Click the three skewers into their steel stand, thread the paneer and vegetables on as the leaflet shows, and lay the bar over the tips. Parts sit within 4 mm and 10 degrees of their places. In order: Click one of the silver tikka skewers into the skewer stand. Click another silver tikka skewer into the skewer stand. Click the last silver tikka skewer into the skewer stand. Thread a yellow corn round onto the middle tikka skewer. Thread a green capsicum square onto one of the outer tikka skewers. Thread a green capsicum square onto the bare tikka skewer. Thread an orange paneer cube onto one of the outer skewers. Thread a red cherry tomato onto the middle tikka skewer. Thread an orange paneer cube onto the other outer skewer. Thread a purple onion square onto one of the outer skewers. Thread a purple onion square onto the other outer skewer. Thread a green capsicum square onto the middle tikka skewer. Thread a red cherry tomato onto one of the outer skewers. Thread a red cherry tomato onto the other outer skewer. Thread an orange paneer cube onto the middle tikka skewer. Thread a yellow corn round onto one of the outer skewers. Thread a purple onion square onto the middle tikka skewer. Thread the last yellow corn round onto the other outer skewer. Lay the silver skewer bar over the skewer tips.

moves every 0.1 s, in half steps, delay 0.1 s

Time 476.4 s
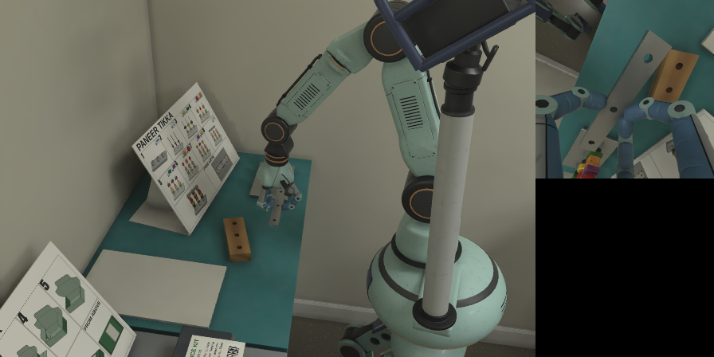C535 R508711525498600499401499514015t500469633i505505631m493505630e561582503

R497460601502502499500
R496466604
R498470605
R496474606
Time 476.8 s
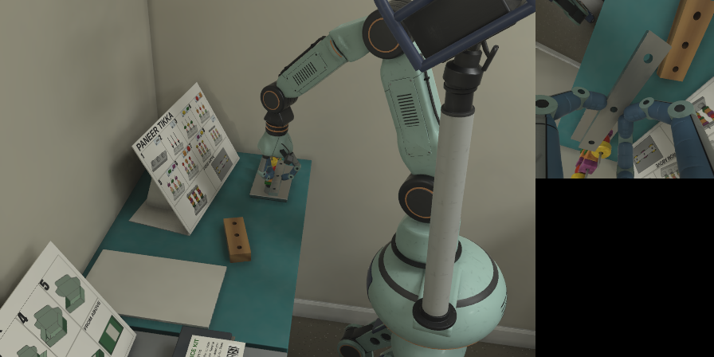C535 R507703547499600499401499515015t500470633i505505631m493505630e563583509

R497478608
R497484608503502498500
R498490605
R498494605
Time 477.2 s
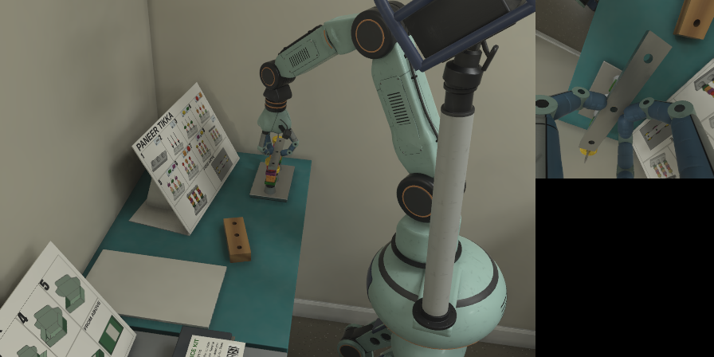C535 R507699571499600500401499516015t500470633i505505631m493505630e559587518

R499500593
R498504577
R499506550502500499500
R499504529
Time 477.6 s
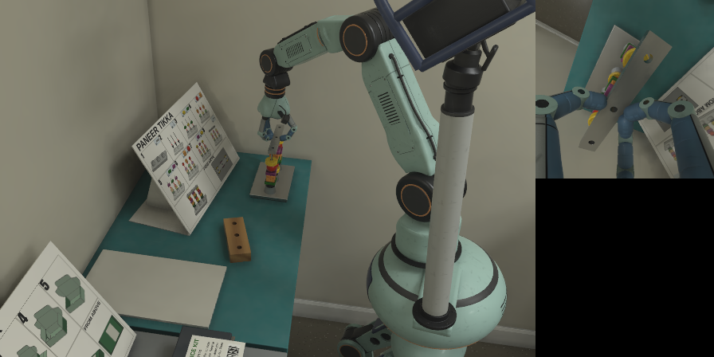C535 R506699590500600500401500516015t500470633i505505631m493505630e555594529

R501502513
hold
R500498500
hold
R499498498
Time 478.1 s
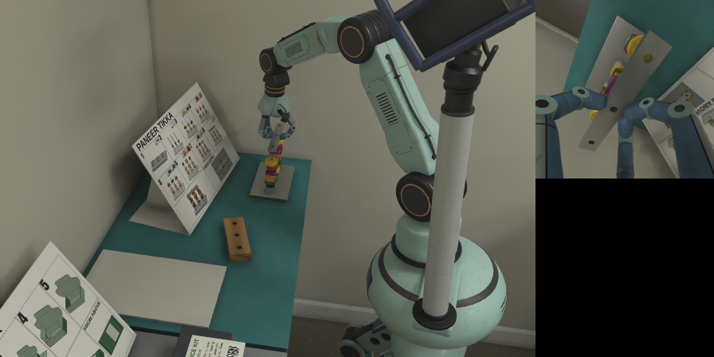C535 R506700592500600500401500516015t500470633i505505631m493505630e554596532

hold
R499498498
hold
hold
R500504500503500508500
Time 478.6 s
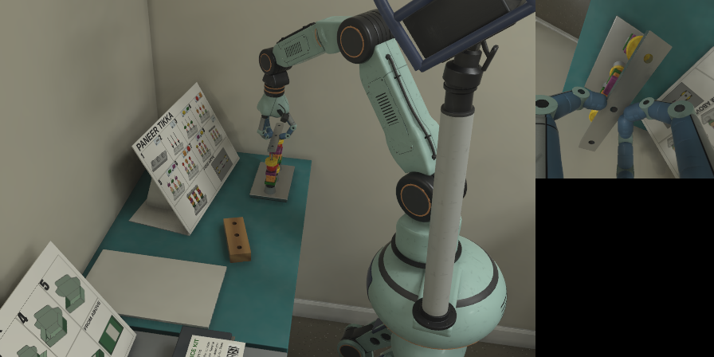C535 R506700592500600500401500516015t500470633i505505631m493505630e554596532

R500510500505498516500
R500510500
R500510500500500504500
R500514500
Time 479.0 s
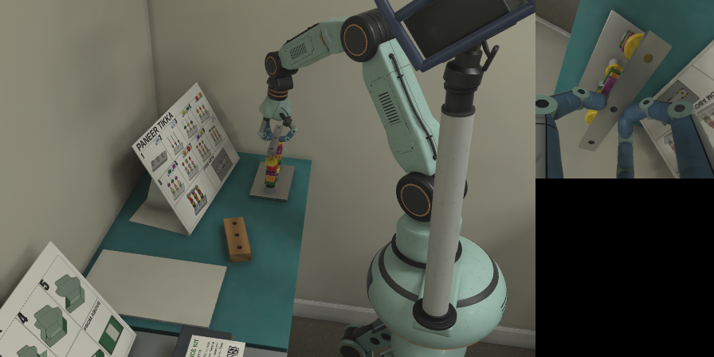C535 R506702592493600503401492515015t500470633i505505631m493505630e556594531

R500516500
R502520499
R500522500
R500518500
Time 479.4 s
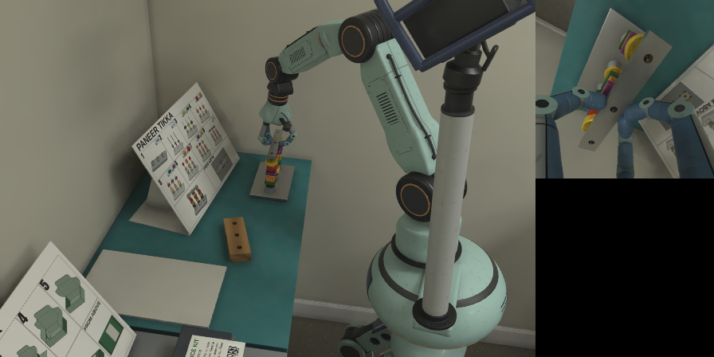C535 R506707592492600502401492515015t500470633i505505631m493505630e555595532

R500512500
R500506500
hold
hold
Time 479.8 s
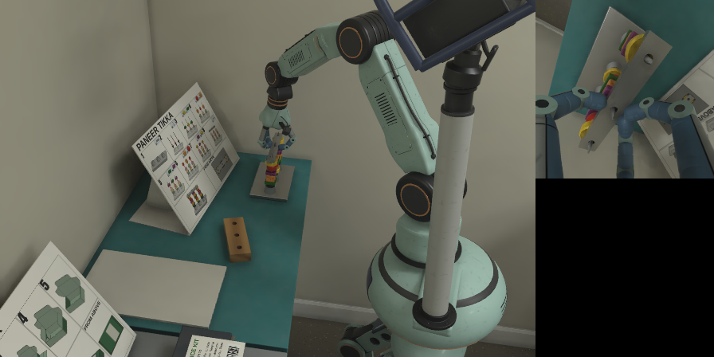C535 R506709592492600502401492515015t500470633i505505631m493505630e554597533

hold
hold
hold
R501498502
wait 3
Rt500505498i495495495m505497496
Rt500500501i499500500m501500500
Rt500498503i502501500m498501500
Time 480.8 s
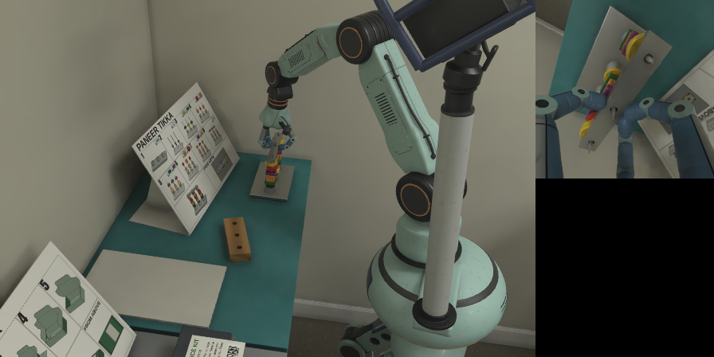C535 R506709592492600502401492515015t500469633i505505631m493505630e554597533

R500496500t500496506i504502500m496502500
Rt500491510i514507500m486507500
R500498500t500489510i520510501m483509501
R502492499t500489508m485508502
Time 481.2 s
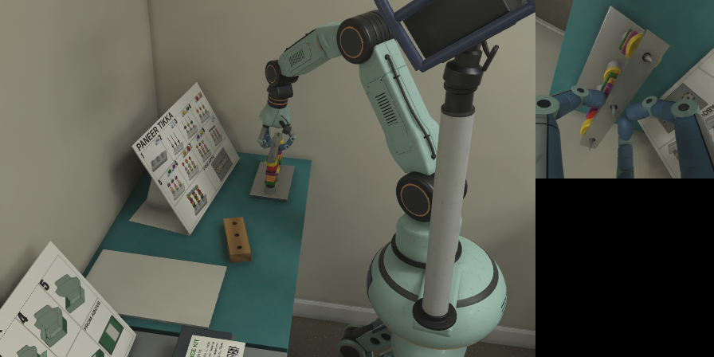C535 R506708593492600503401492515024t500467638i510508631m488508630e554596533

R502478499t500490505i511505501
R502448499499500498500t500498500
R506422499499500494500t500505495i500499501m500500501
R515414498497500492500t500495502i508504510m492504510
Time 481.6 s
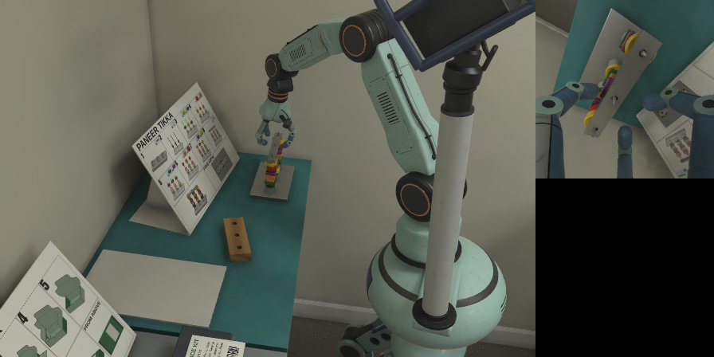C535 R506702592493600502401493515054t500457646i527516632m474516632e556594531

R524418497497500492500t500497502
R526438496497500492500t500500501
R521462496499500494500t500504497
R512482500498500497500t500504496
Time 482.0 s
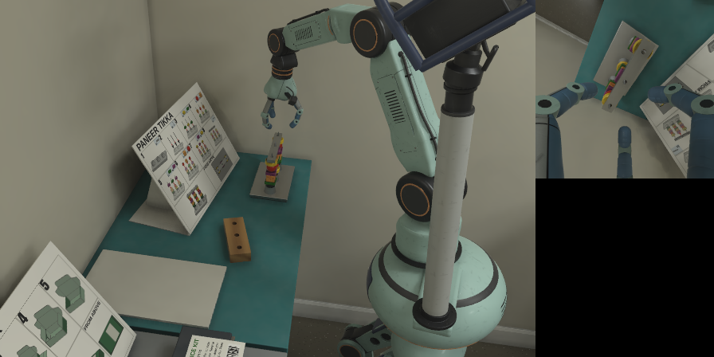C535 R511685592498600501401498515066t500456646i534520642m466519642e560590526

hold
R500502500499500498500
hold
hold
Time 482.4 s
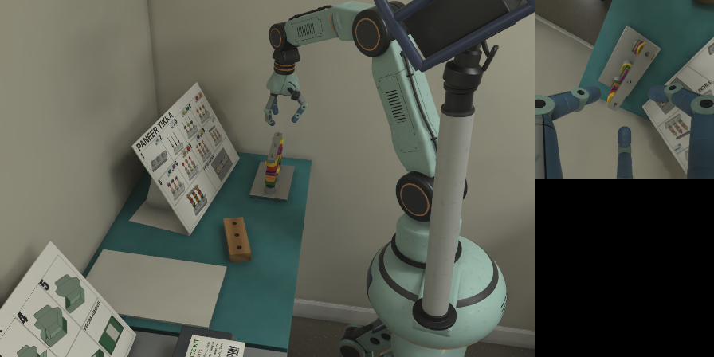C535 R512682592500600500401500515064t500460642i535520642m466520642e561589526

hold
hold
hold
hold
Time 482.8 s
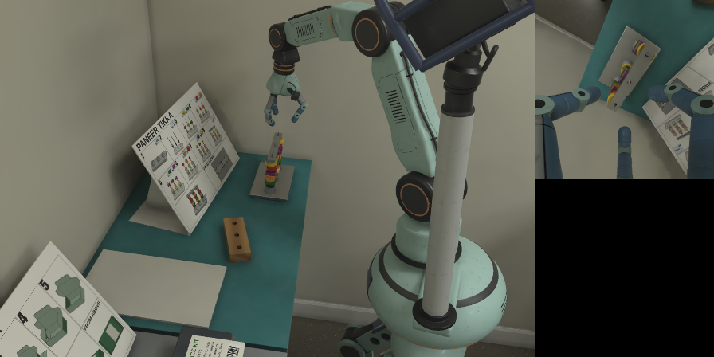C535 R512683592500600500401500515064t500460642i535520642m466520642e561589526

hold
hold
hold
hold
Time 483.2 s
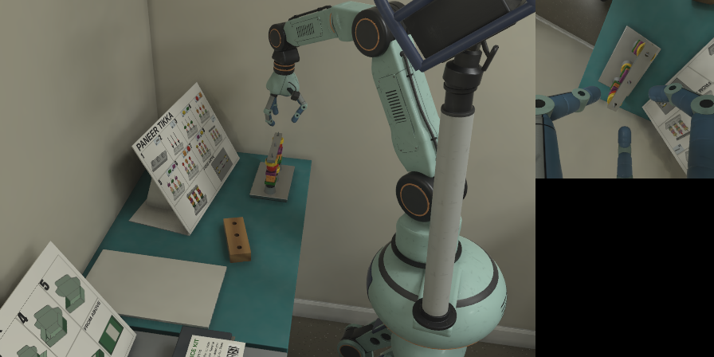C535 R512683592500600500401500515064t500460642i535520642m466520642e561589526

done
